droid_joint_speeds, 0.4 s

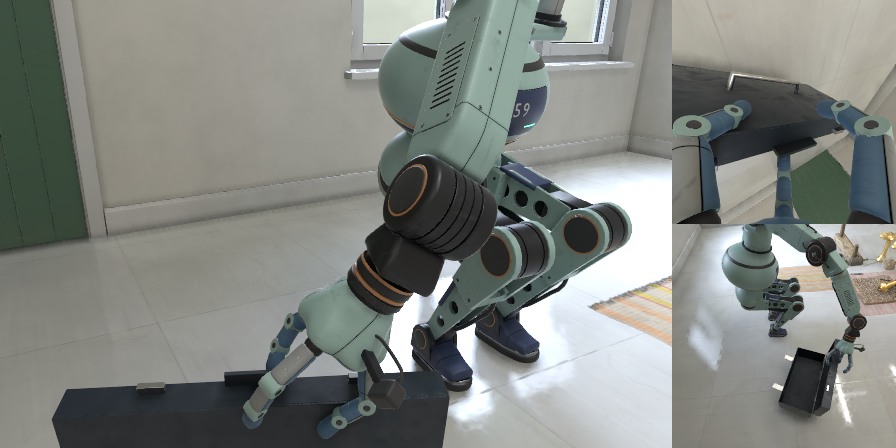R joints 46 88 41 143 -41 -69, 308 -591 325, -31 -45 -83, -50 -67 55, 83, tips 0 -50 147, 43 25 146, -42 24 146. Torso joints 14. Camera 722 -774 677, -81 47 -34, 50 87 0

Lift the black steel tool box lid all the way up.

[0.00, 0.09, -0.26, 0.25, -0.05, -0.35, 0.42, 0.000, 0.000, 0.000, 0.000, 0.000, 0.000, 0.000, 0.000, 0.000, 0.000]
